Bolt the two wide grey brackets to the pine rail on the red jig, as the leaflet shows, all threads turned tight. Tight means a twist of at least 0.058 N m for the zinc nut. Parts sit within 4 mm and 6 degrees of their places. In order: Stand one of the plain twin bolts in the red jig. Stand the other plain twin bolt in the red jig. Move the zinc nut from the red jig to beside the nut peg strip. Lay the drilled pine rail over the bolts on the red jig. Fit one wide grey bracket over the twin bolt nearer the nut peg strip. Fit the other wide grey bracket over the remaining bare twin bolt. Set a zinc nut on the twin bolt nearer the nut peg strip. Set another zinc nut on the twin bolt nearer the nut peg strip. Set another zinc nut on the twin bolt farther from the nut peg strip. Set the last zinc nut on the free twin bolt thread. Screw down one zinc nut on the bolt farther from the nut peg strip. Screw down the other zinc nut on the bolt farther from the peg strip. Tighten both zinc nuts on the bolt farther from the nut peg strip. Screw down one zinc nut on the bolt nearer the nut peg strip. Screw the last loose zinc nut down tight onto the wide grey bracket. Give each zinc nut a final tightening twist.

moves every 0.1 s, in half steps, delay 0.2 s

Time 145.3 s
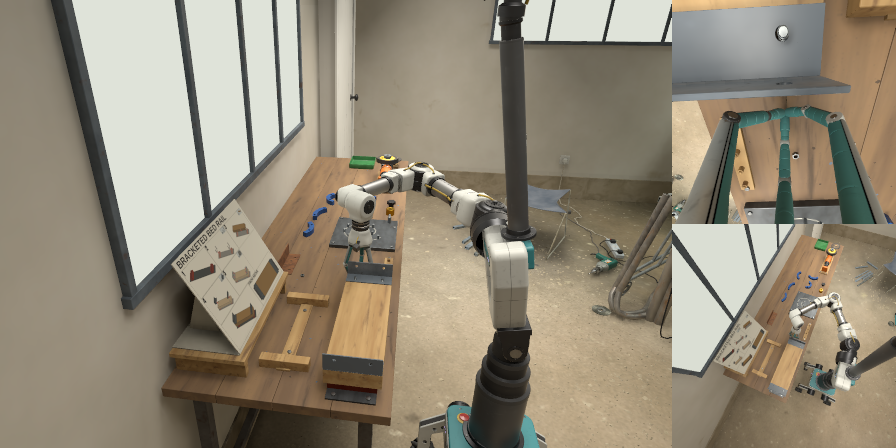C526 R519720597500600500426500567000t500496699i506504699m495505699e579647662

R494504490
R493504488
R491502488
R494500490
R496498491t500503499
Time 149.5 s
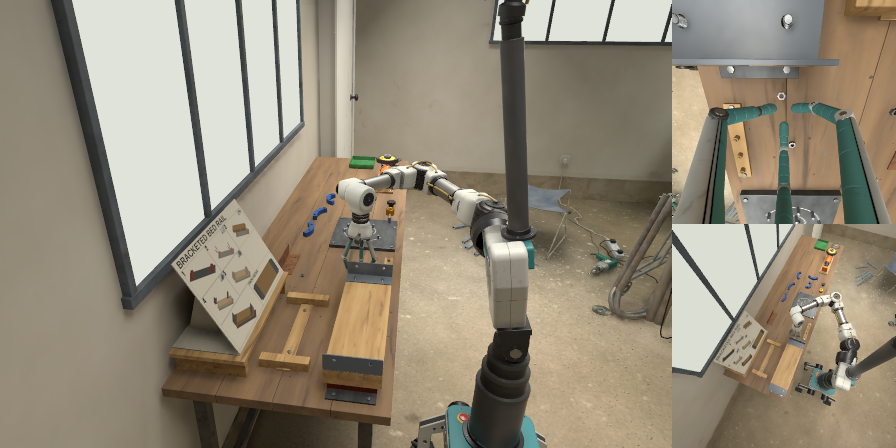C526 R519713605500600500423500564026t500481699i517510700m483510700e587646665

R500518560502504499500
R500524528
hold
hold
R501498497
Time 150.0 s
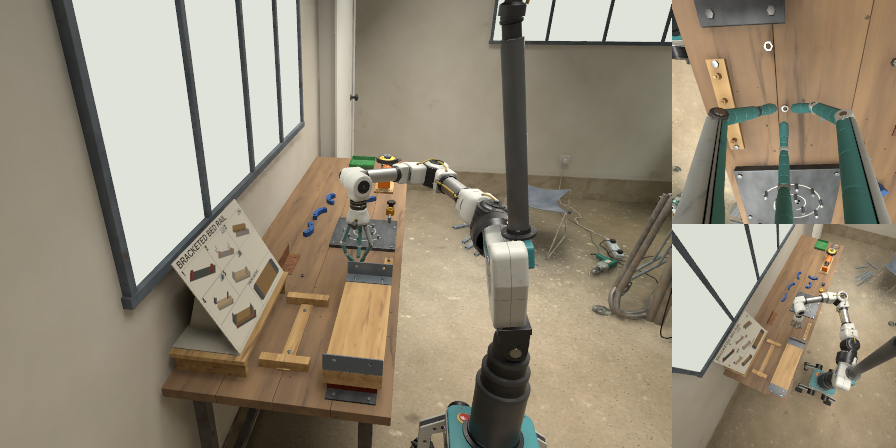C526 R518713621501600499425501567026t500481699i517510700m483510700e594647667

hold
R501496497t500502500i497498500m503498500
R502480499501500502500t500504500i495497500m505497500
R503470501t500504500
R503484501t500504500i495497500m505497500
R503512501t500504500i495497500m505497500
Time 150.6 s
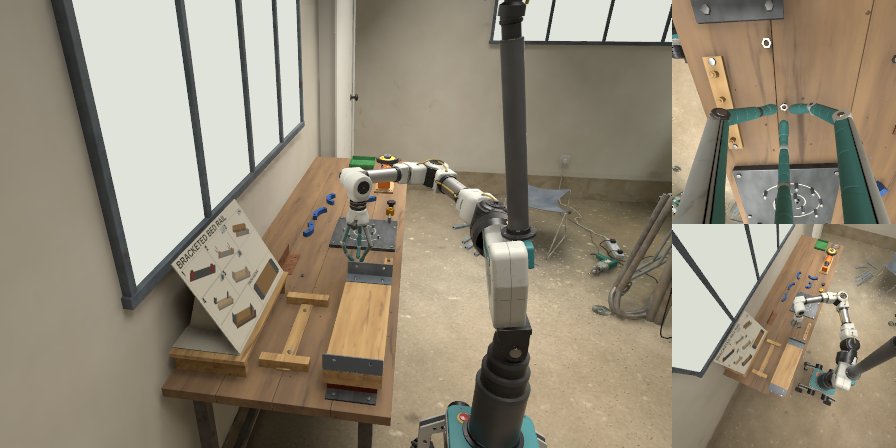C526 R518711622500600500425500567017t500484699i513507700m487507700e594646668

R502522499t500504500i495497500
Rt500504500i495497500m505497500
Rt500504500i495497500m505497500
Rt500504500i495497500m505497500
Rt500504501
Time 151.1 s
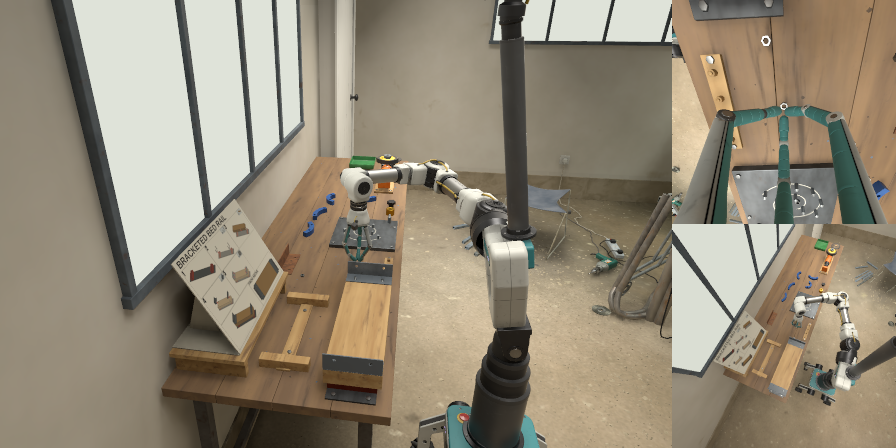C526 R518713622500600500425500567002t500490699i506503700m494503700e594647668

R501498497500506500500t500504500
R500500496500534500500t500505500
R502504495500564500500t500504498i493496497m507496497
R502506495500588500500t500505498i492495497m509495497
R502508495500596500500
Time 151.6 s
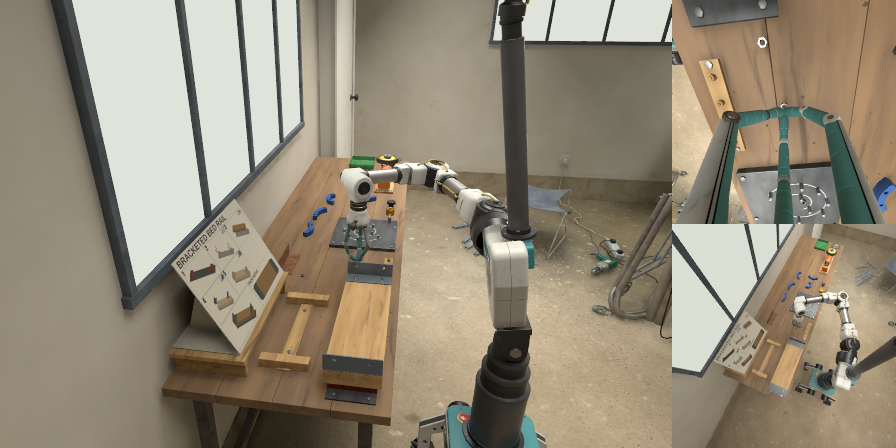C526 R518713622500600500433500574000t500494700i505503701m495503701e594647668

R501508493501598502500i492496497m508496497e503500501
R503508492501598502500e505500502
R503508492500598500500e505500502
R504510494498598501500e502504499
R502512495498594501500e502502499
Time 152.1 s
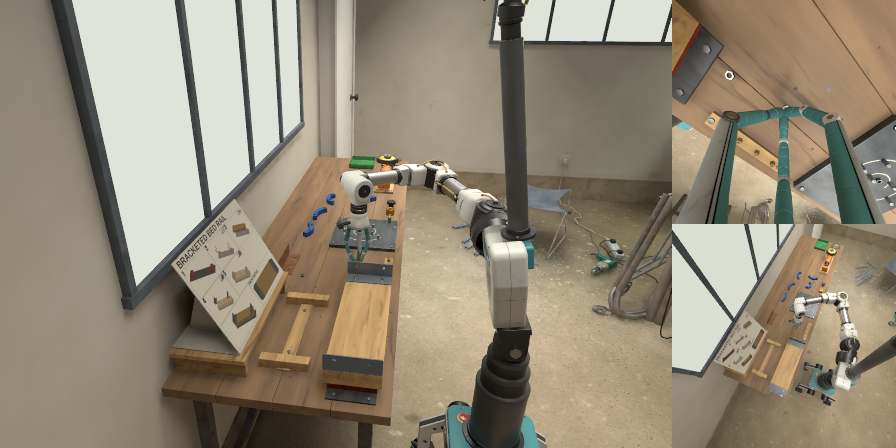C526 R519716621500600500506500600000t500494700i505502701m495502701e594648668

R502514495500588500500
R502514495500572500500
R502514495500554500500t500505498
R503508497500532500500
Ri493496496
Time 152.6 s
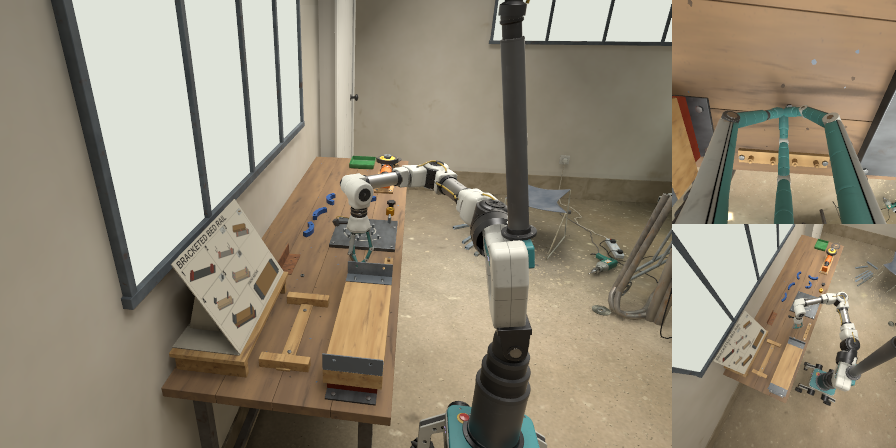C526 R519719620500600500559500580000t500494700i505502701m495502701e594648668

hold
R501498497m507496497
Ri493496497
hold
R501500497
R503502497
R502502495
R503500492
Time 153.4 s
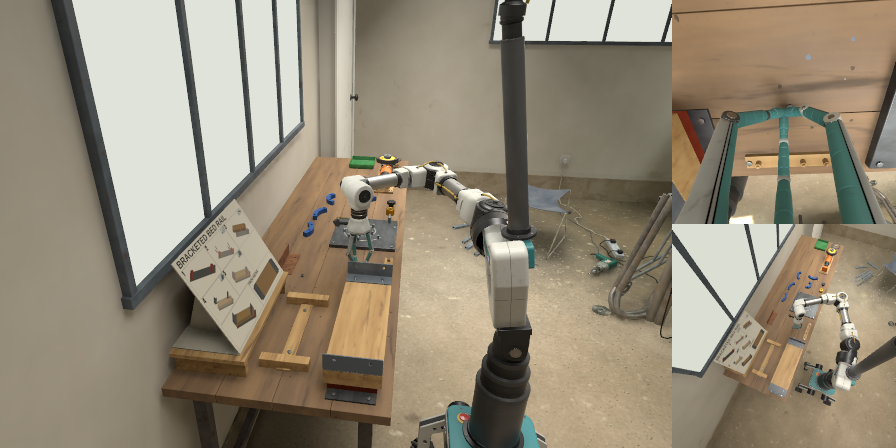C526 R519720620500600500567500574000t500494699i505502700m495502701e594649668

R504498490
R504496488
R506496487
R505496485
R506496487i494496497
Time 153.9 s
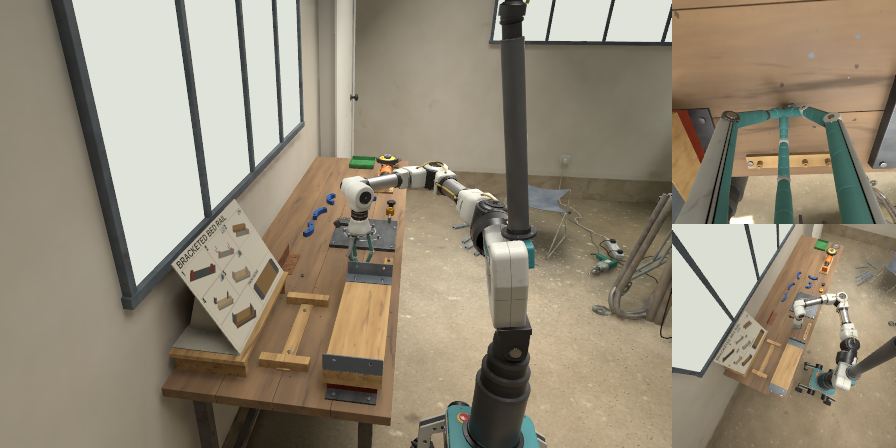C526 R519721619500600500567500574000t500494699i505502700m495502701e594649668

R504496488m506496496
R503492492
R503488497m506496497
R499484509
R496482517
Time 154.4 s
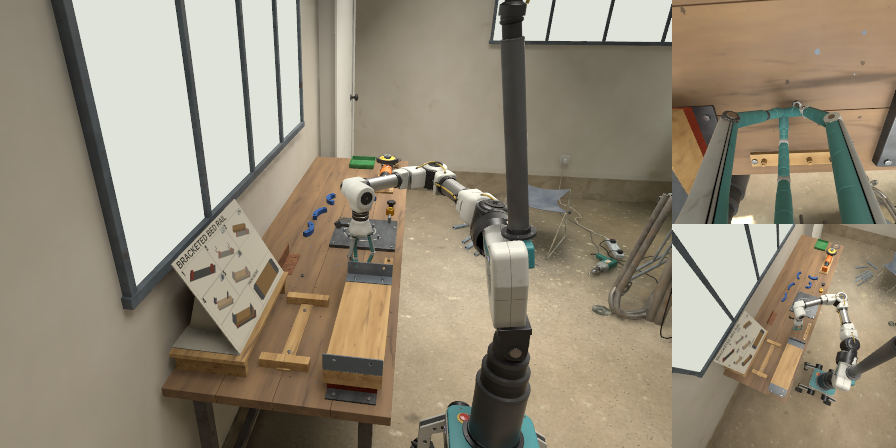C526 R520720617500600500567500574000t500494699i505502700m495502700e593648667

R496470517
R497458510
R501464502
R501478497
R501492497502498499500
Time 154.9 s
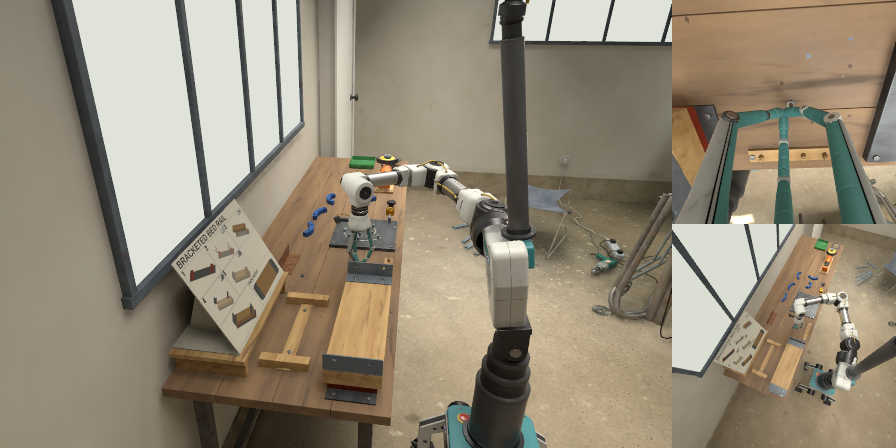C526 R519715620500600500567500574000t500494699i505502700m495502700e594647668

R501496497
hold
R502498499t500504499
R499498509t500500499i499499498m501499498
R497496519500502500500t500492500i508504500m493504500
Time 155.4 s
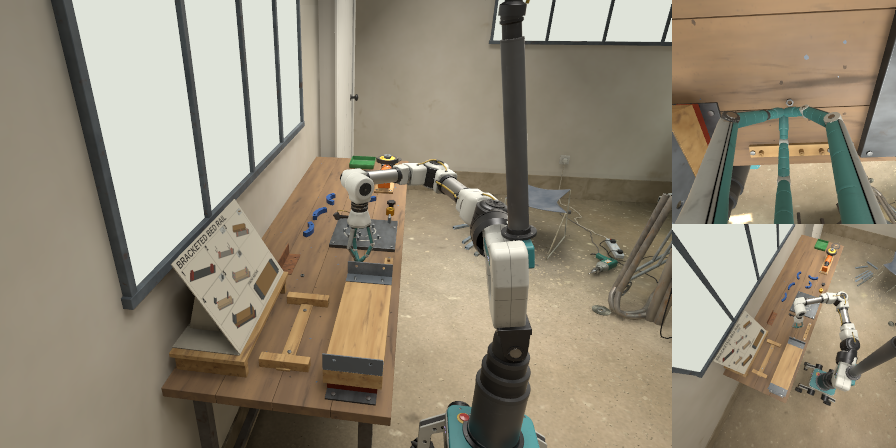C526 R519713620500600500566500575000t500494699i505502700m495502700e594647667

R496496517t500487500i513507500m487507500
hold
Ri507504500
hold
Ri500501500
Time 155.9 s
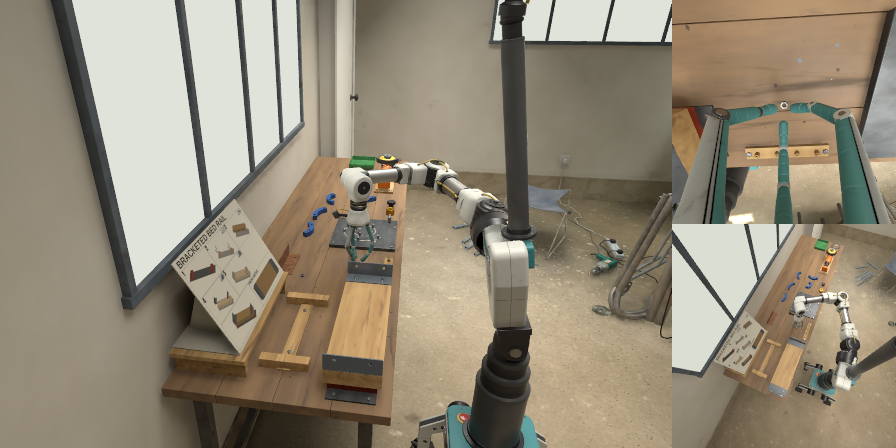C526 R518713623500600500567500574026t500481699i517509700m483509700e594647668

R501500497500496500500
R501516497500482500500m501500500
R502532499500468500500i499500500
R502542499500464500500
R502542499500468500500
R504534499500480500500
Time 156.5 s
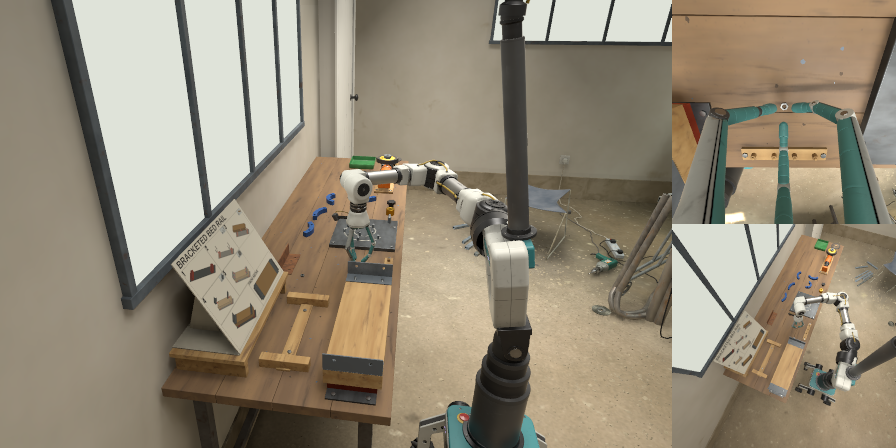C526 R518717623500600500558500582026t500481699i517510699m483509700e595649668

R503526497501488502500
R503514497
R501506497
hold
hold
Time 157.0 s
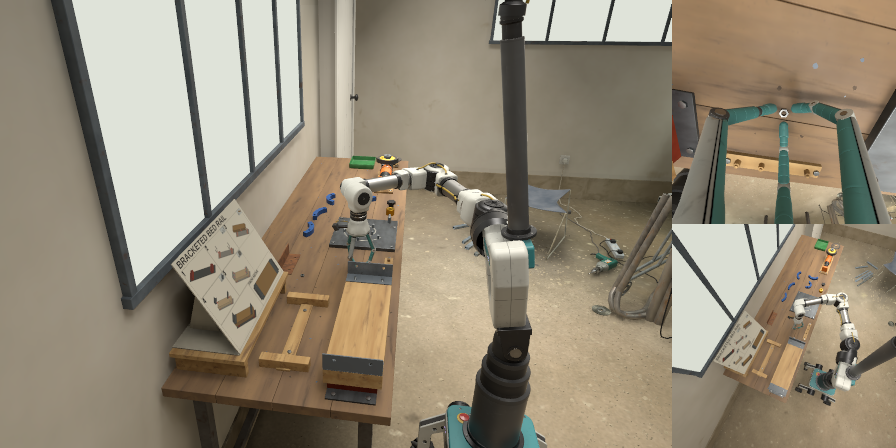C526 R519723623500600500547500588026t500481699i517510699m483509699e595650668

Rt500505500i496497500m504498500
hold
Rt500505500
Rt500505500i496498500m504498500
Rt500505500i496498500m504498500
Rt500505500i496498500m504498500
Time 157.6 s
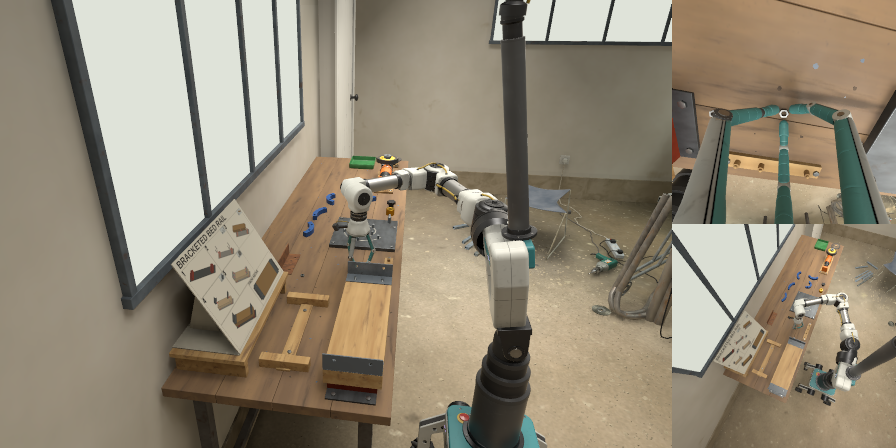C526 R519723623500600500547500588018t500485699i513508699m486508699e595650668

Rt500505500i496498500m504498500
Rt500501500i496497500m504498500
Rt500505498i494496498m506496498
Rt500512495i484490493m516491493
Rt500521491i475485487m525486487
Rt500521491i473485486m527485487
hold
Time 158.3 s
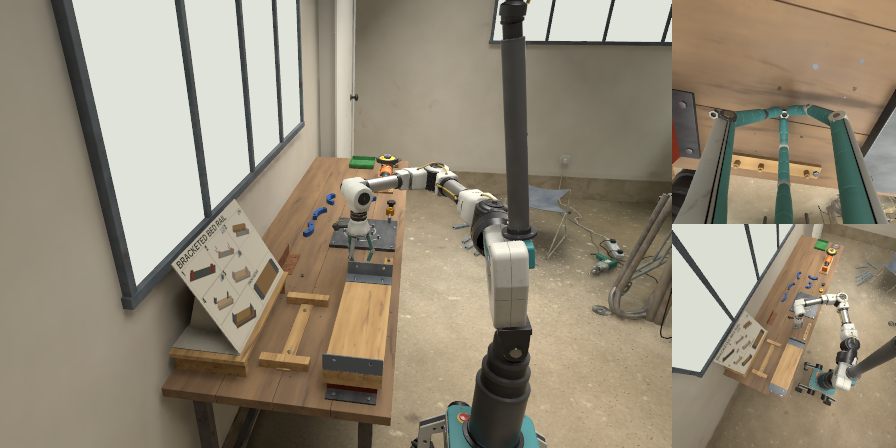C526 R518723623500600500547500588007t500491699i509505699m490506699e595650668

Rt500516493i477487489m522487489
Rm523487489
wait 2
R502494499
R502482499
R501456497e503486501
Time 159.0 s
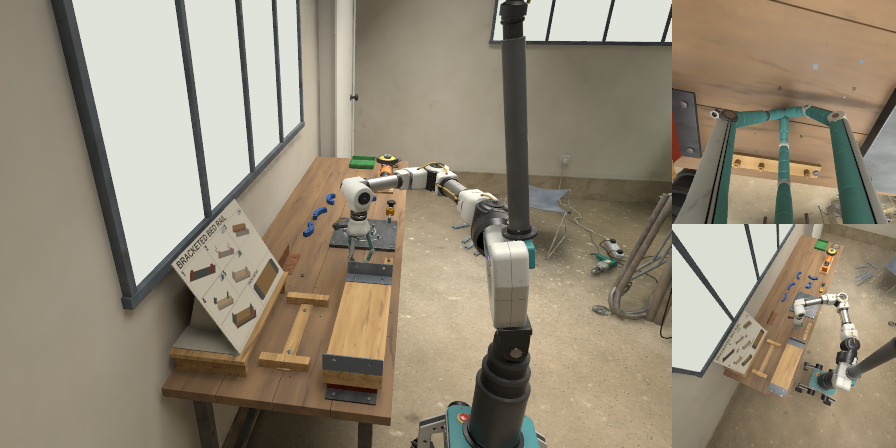C526 R519723623500600500547500588001t500495697i506504698m493504697e595650668

R501428497e500478500
R503402497e497468497
R501384493
R506376483499498498500
R511378468499494498500
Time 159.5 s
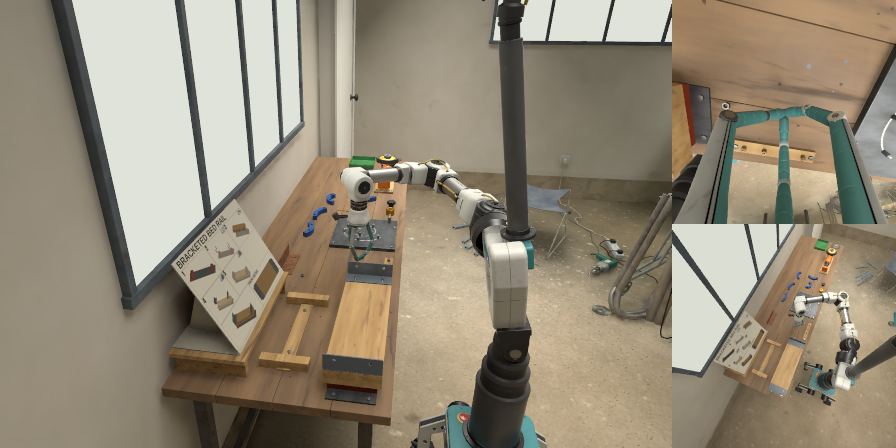C526 R518708623499600500547500588001t500495697i506504698m493504697e595645668

R517390446499490498500
R526402425500486500500
R532420408500484500500
R536434397500482500500e462464481
R540456389499480498500e456466477
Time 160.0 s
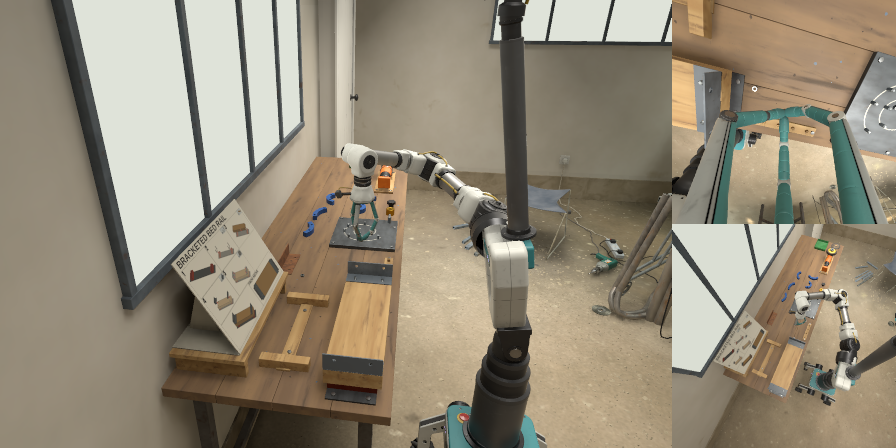C526 R522685611499600500540500592001t500495697i506504698m493504697e588638665

R540476385499480498500
R541502382499480498500
R540522385499480498500
R538540390499480498500
R535548400500482500500e448502471
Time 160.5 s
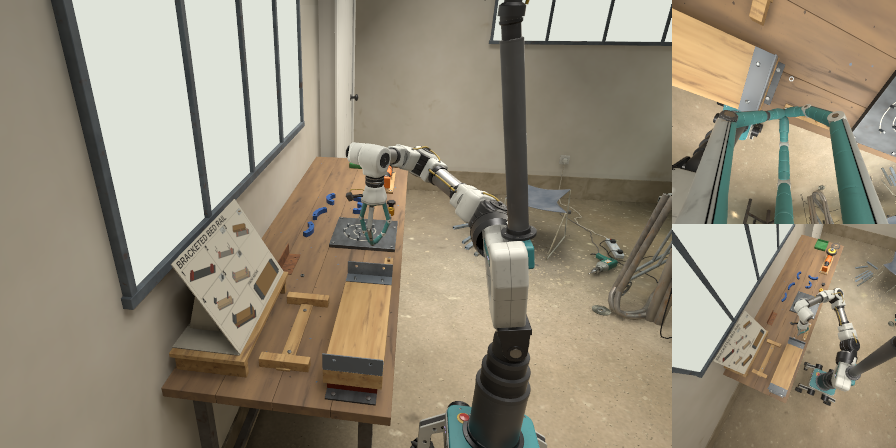C526 R530680589500600500527500596001t500495697i506504698m493504697e579632660

R527552422498488501500e461508477
R522548446498492501500e475512486
R512532471e490514496
Re498512501
R502502495
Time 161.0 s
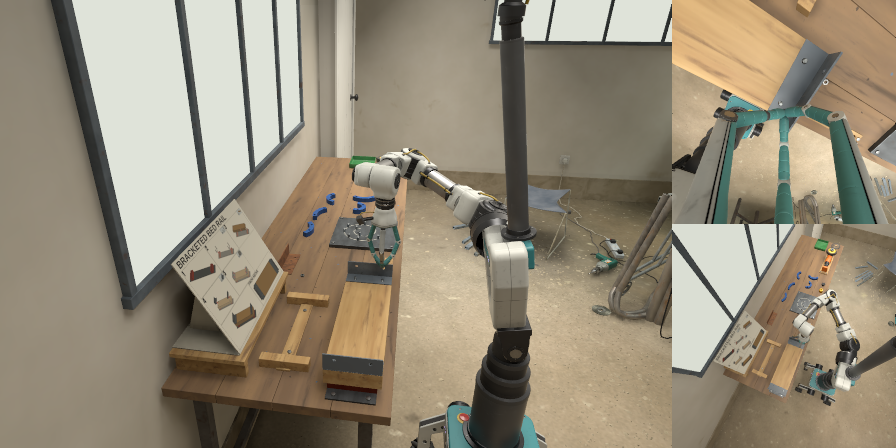C526 R536691572500600500517500599001t500495697i506504698m493504697e567632653

hold
hold
R501516497500498500500
R500532496
R500540496
R501532497
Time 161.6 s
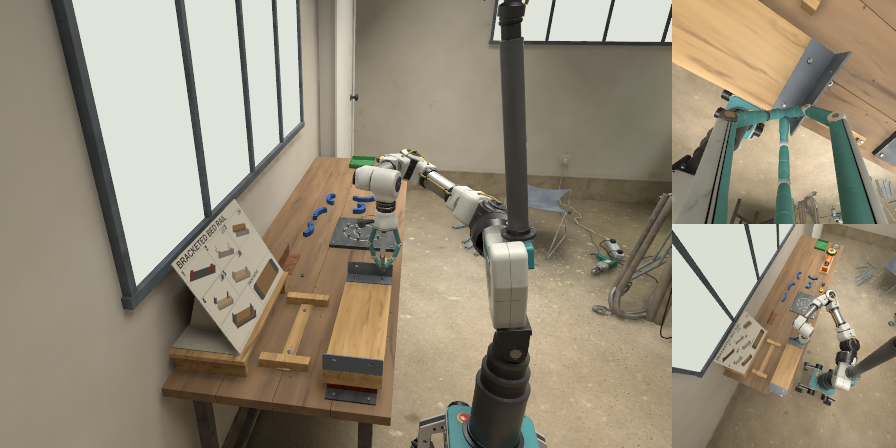C526 R537692571500600500516500599001t500495697i506504698m493504697e566633653

R501520497
R501512497
R501506497
R501504497
R501502497
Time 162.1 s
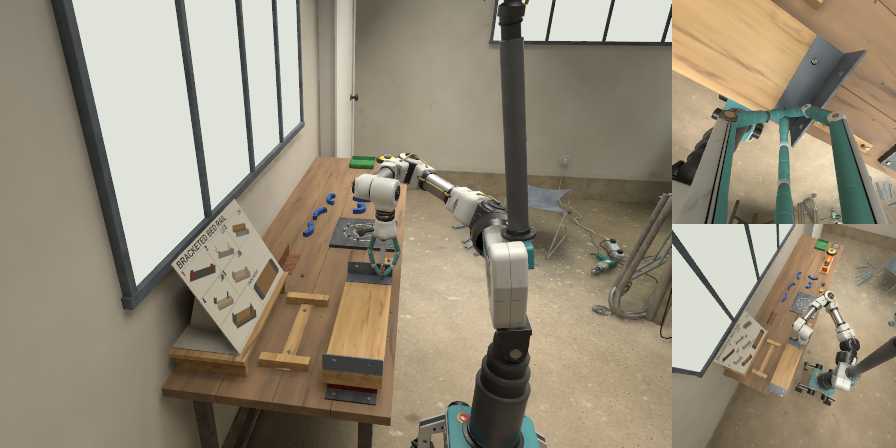C526 R536699571500600500516500599001t500495697i506504698m493504697e566636653

R501502497
hold
hold
R501496497t500515494i479488489m521488490
R501492497t500512495i482489491m518490492
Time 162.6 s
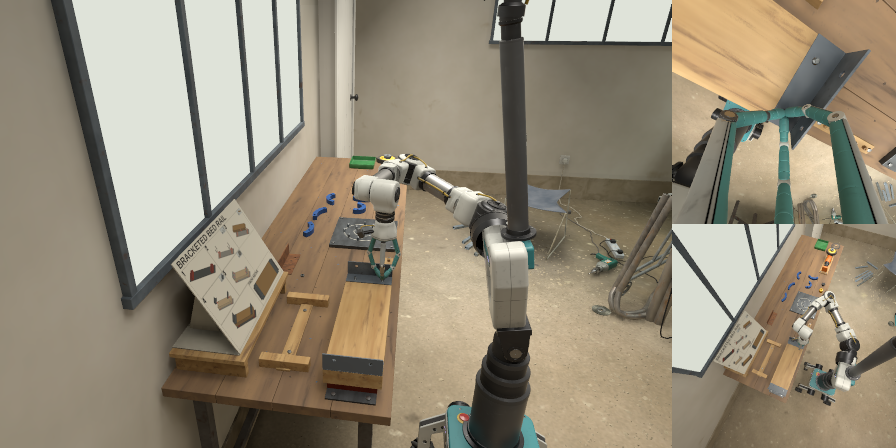C526 R536700571500600500516500599001t500495697i506504698m493504698e566637653

R501486497t500511496i484491493m516491493e508492503
R501476497t500509497i486492494m514492494
R501466497t500508497i487492494m513493494
R503462497t500507498m511493495
R501464497t500494503i504501502m496502502
R501474497t500498503i500499502m500500502
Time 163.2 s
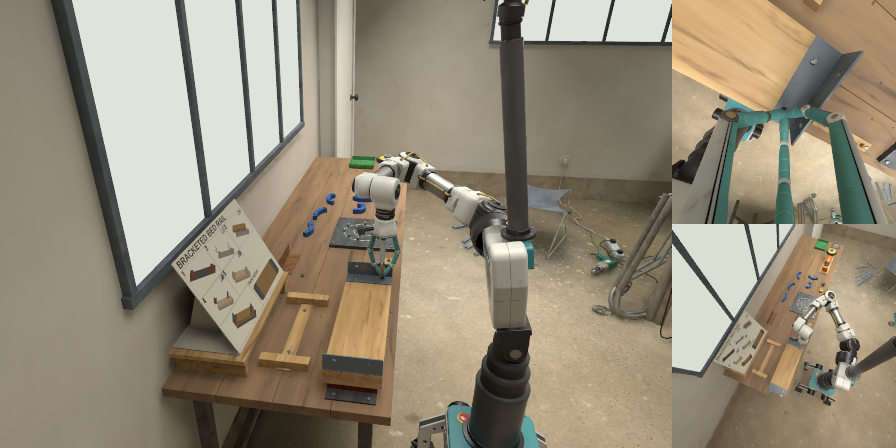C526 R536697571500600500516500599000t500497697i505504698m495504697e566635653

Rt500500502
Rt500504501i497498501m502498501
Rt500504500i496498500m504498500
R501488497t500496499i503502499m497501500
R501460497t500490499i508504499m492504500
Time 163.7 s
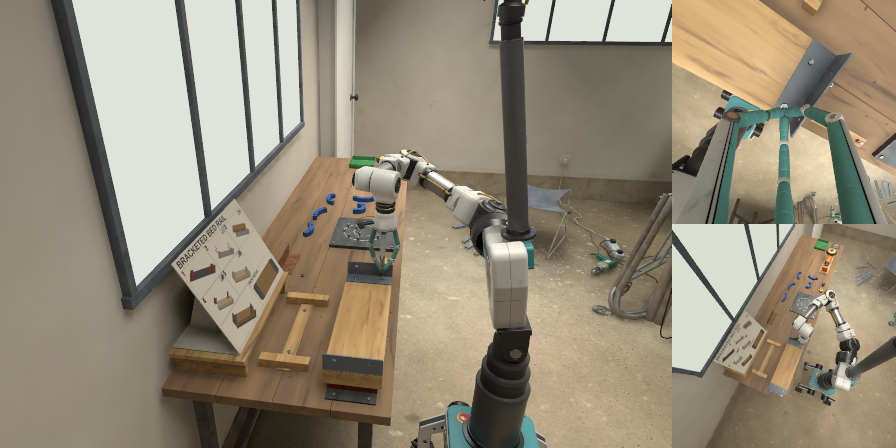C526 R536693571500600500516500599000t500495700i506504700m494504700e566633653

R501434508500502500500t500486499i511506499m489506499
R497430542500512500500t500490500
R495446579500522500500
R491472611500530500500m499501500e591520556
R490492625500532500500e600524555
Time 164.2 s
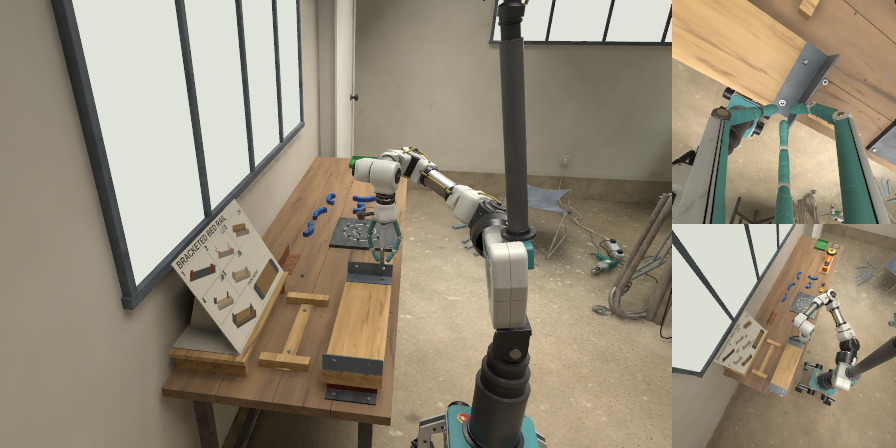C526 R536684573500600500518500598023t500481699i515509699m485509699e568630653

R489504629502534499500
R491512628502534499500
R490514627503534501500
R490516627503532501500
R488516627503534501500
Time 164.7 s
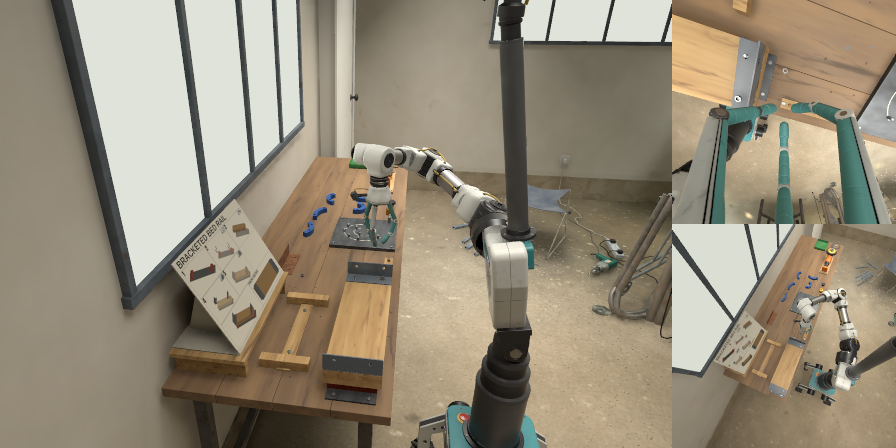C526 R533682599501600499541501591026t500481699i517510699m483510699e588635664

R488516627503534501500
R488516627502534499500
R490514627502532499500
R490516625503532501500e544512508
R490516625503534501500
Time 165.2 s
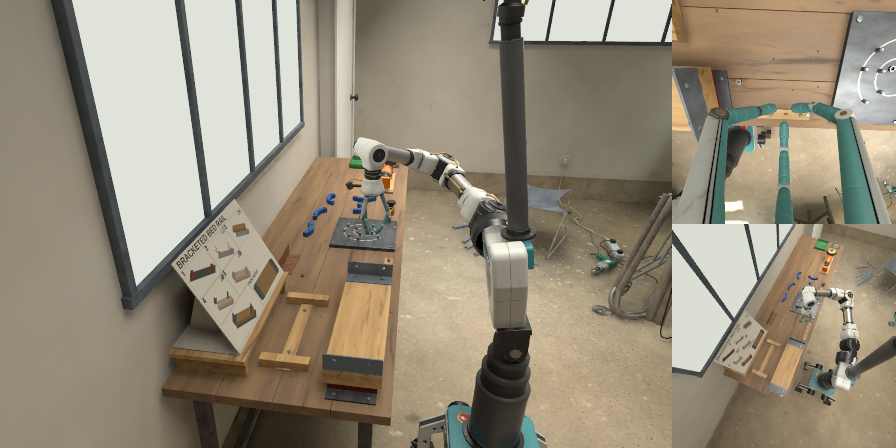C526 R530686631500600499564500576026t500481699i517510699m483510699e605643670

R488516627503534501500
R488516627503534501500
R488518627503534501500
R490520625503534501500
R491526624503532501500
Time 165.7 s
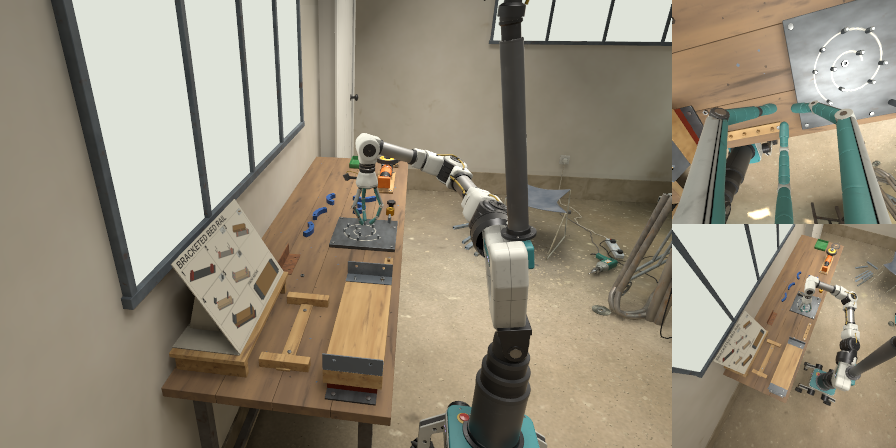C526 R527691659500600499582500558026t500481699i517510699m483510699e611645671

R490536620503530501500
R491552611503528501500
R491564592503524501500
R495568562503518501500
R499560535
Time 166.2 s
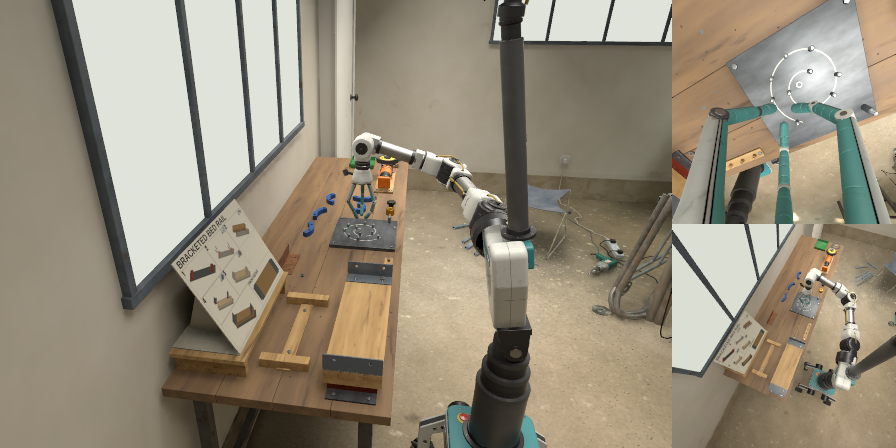C526 R525698684500600499592500539026t500481699i517510699m483510699e610646671

R501536514e498504501
Re500498500
hold
R502498495500502500500
hold
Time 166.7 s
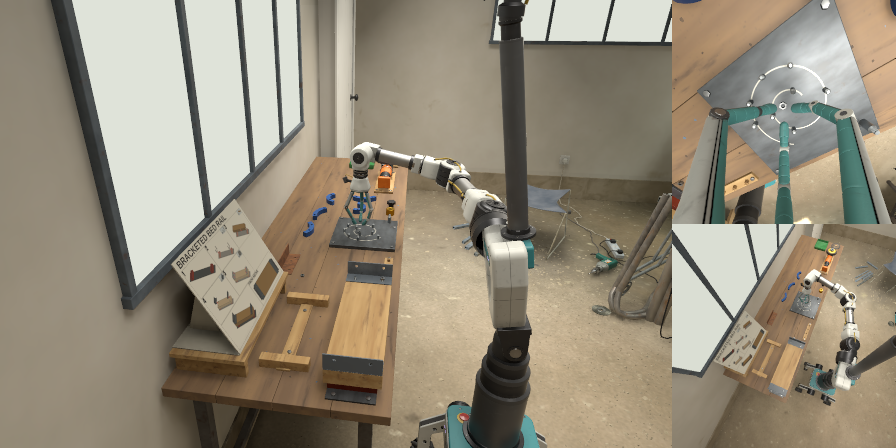C526 R524709693500600500595500531026t500481699i517510699m483510699e610648671

hold
R501496497
R501500497500498500500
R500518496500492500500
R500534496500488500500
R500542496500488500500
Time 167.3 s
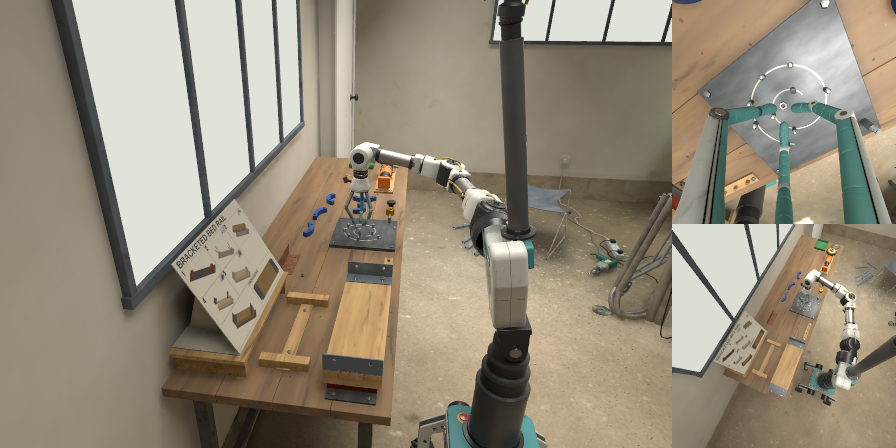C526 R524709693500600500595500531026t500481699i517510699m483510699e610648671

R500538496501490502500
R502532495
R503522497
hold
hold
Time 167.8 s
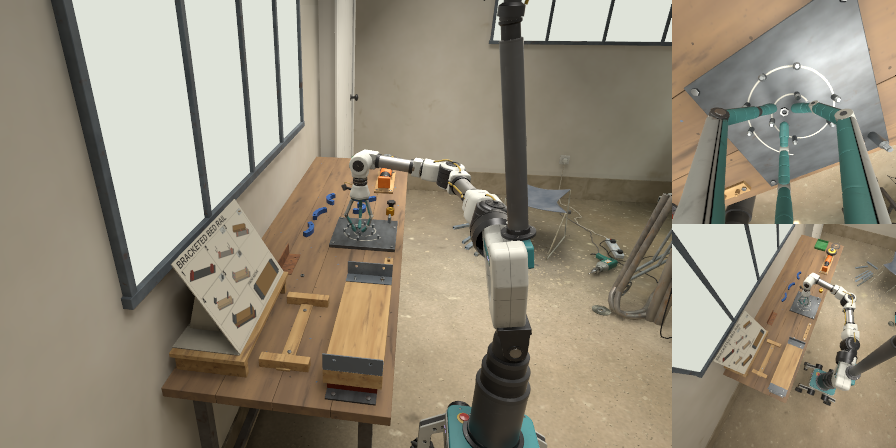C526 R523718692500600500592500538026t500481699i517510699m483510699e611650671

hold
Rt500504500i497498500m502498500
R501498497t500505500i496498500m503498500
Rt500505500m503498500
Rt500505500i496498500m504498500
Rt500505500i496498500
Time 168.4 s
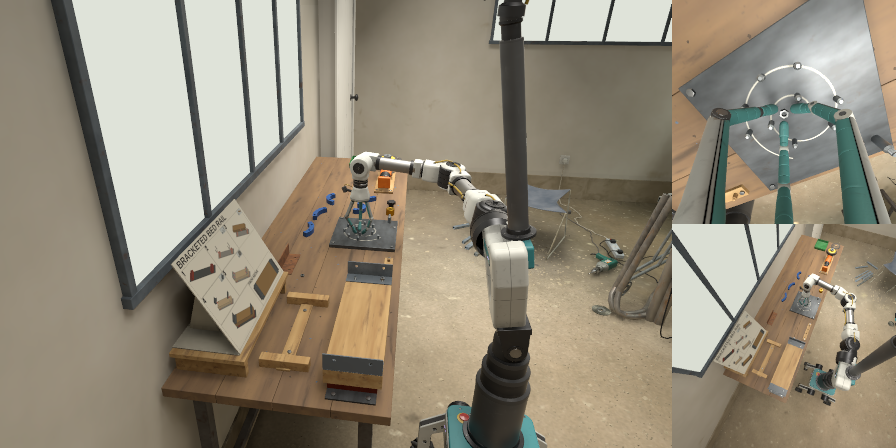C526 R523719692500600500592500538019t500485699i514508699m485508699e611650671

Rt500505500m503498500
Rt500505500i496498500m504498500
Rt500502499i498498499m502499499
Rt500509496i487492495m513493495
Rt500517492i477487489m522487489
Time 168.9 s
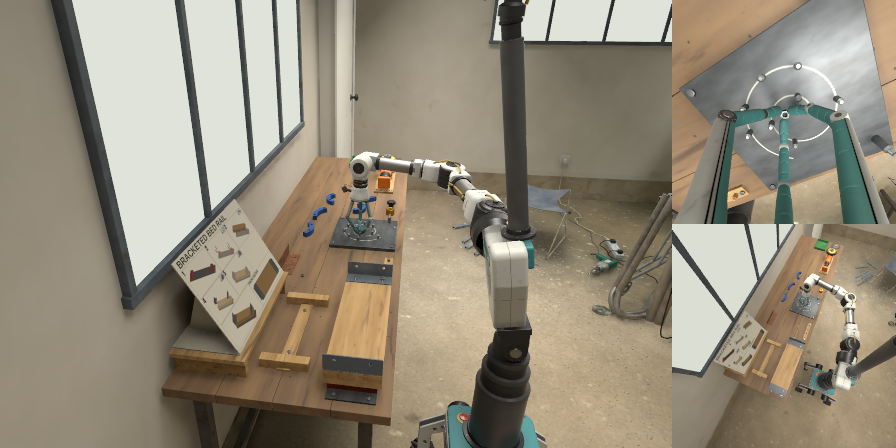C526 R523719692499600500592500538011t500490700i511507700m488507700e611650671

Rt500520491i473485487m527485487
Ri474485487
Rt500515494i478487489m522488490
Rt500516494i477487489
hold
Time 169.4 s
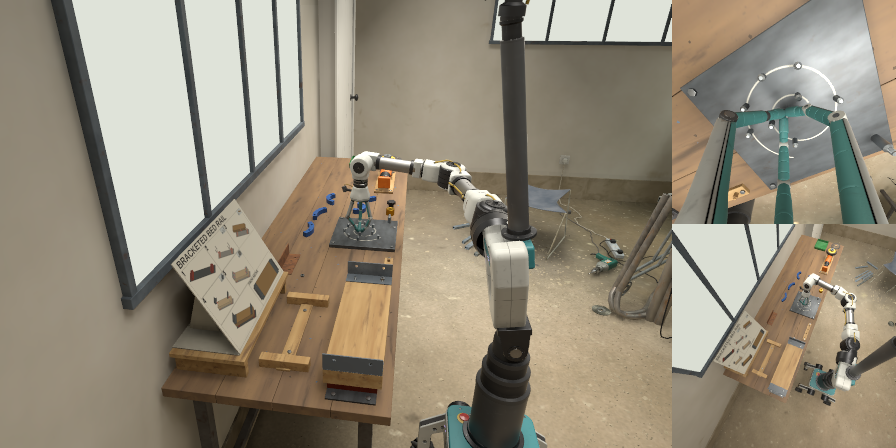C526 R523719692499600500592501538001t500496697i507504697m492504697e611650671

Rm523488489
R502500499
R502490499
R502474499
R501446497
R502418495
R501394493
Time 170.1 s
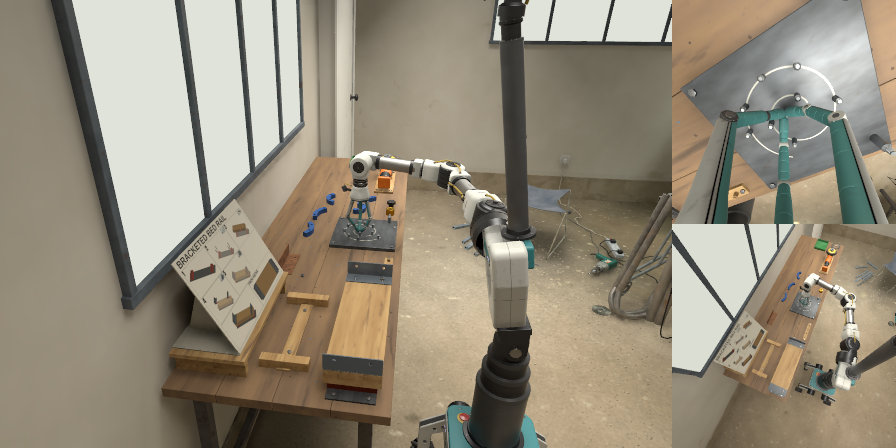C526 R523717693500600500593500538001t500496697i507504698m492504697e611649671

R500382483502496499500
R497380460501490497500
R495392433501484497500e479470496
R494410410499478498500
R494426393500474500500
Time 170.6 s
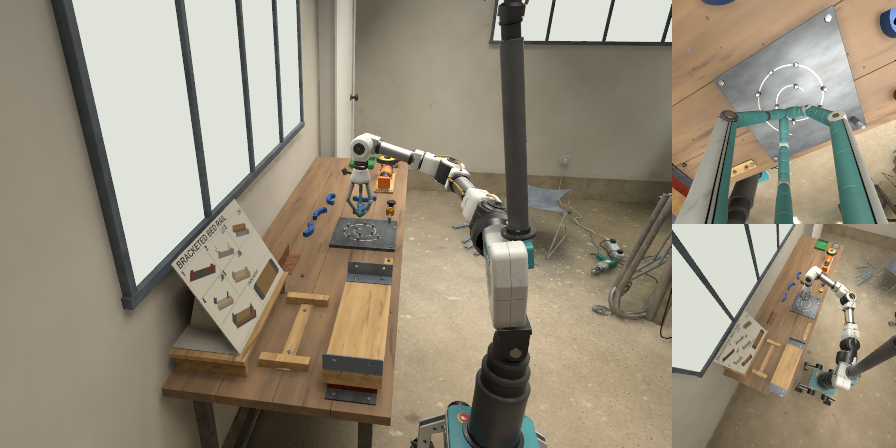C526 R523694689500600500591500541001t500496697i507504698m492504697e607644670

R494442382500472500500
R492452378499470498500
R491460374499470498500
R491466374499470498500
R492472372497470499500e469484493
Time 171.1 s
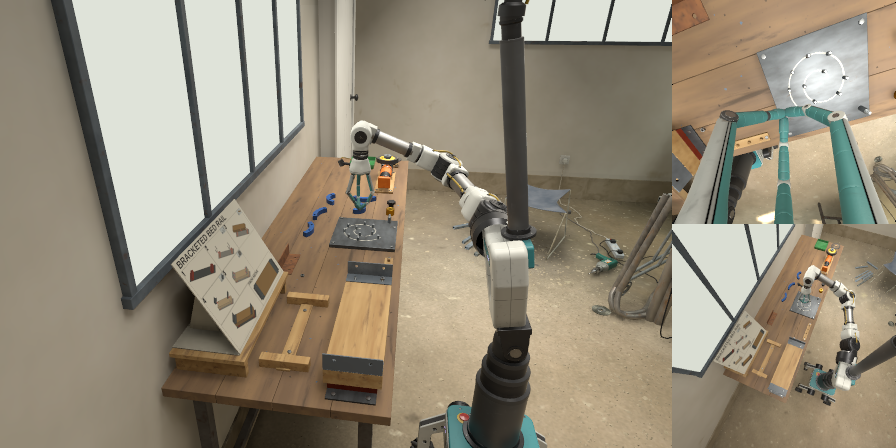C526 R521680665500600501581500559001t500496697i507504698m492504697e603640669

R492476372498468501500
R491482370498468501500
R493488369500468500500
R493496369499468498500
R491502370499468498500e445488481
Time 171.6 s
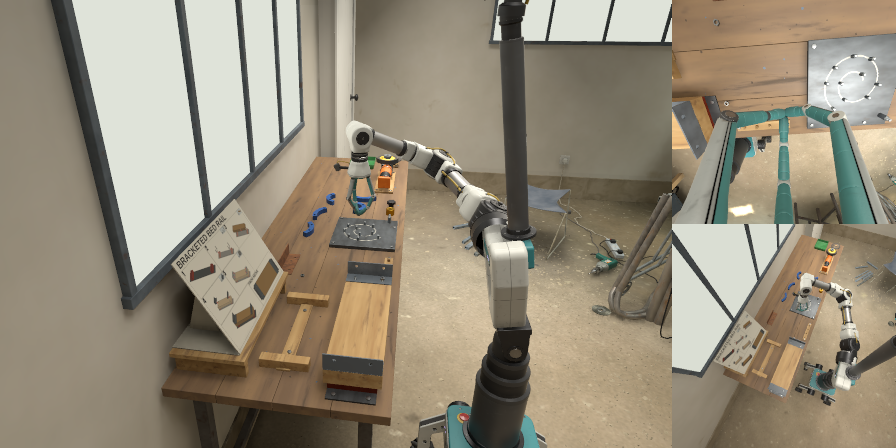C526 R519675638500600501565500576001t500496697i507504698m492504697e594637666

R491508370497468499500e444484477
R491512370497470499500
R492516372498470501500
R493524374498470501500
R493530374498468501500
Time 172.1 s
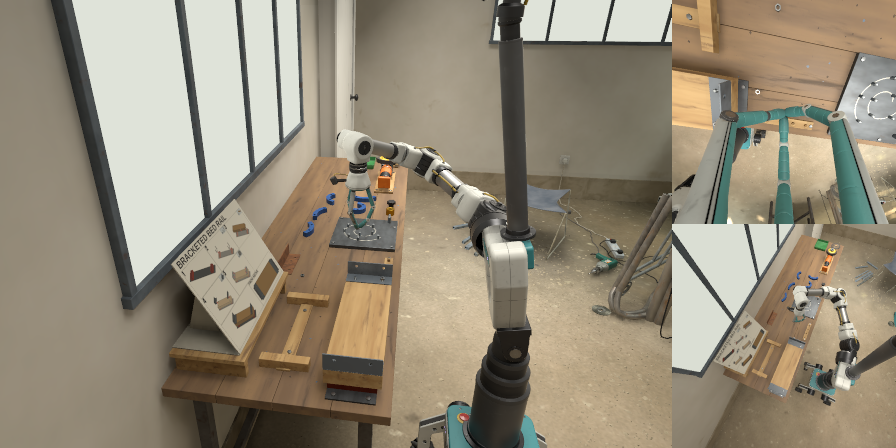C526 R517677610501600501545499589001t500496697i507504698m492504697e580633661

R493534376499468498500
R493542380499470498500e428502455
R494548395500474500500
R497552422498482501500
R499546449498488501500
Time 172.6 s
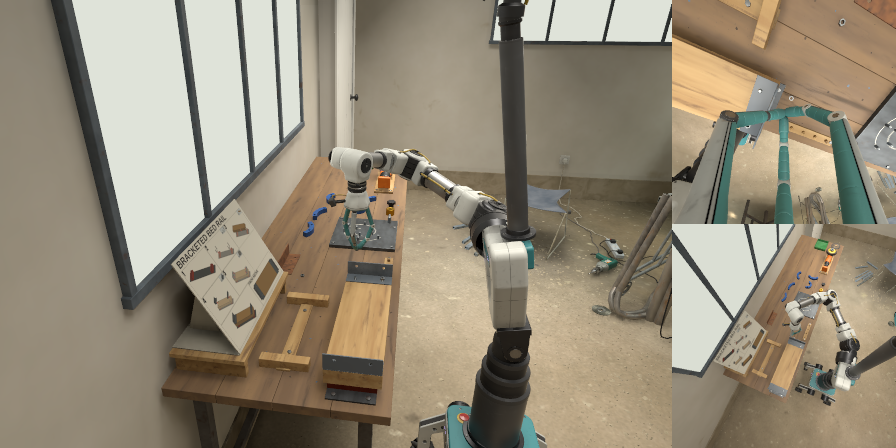C526 R515685583501600501523499597001t500496697i507504698m492504697e564633651

R500530474
hold
hold
hold
hold
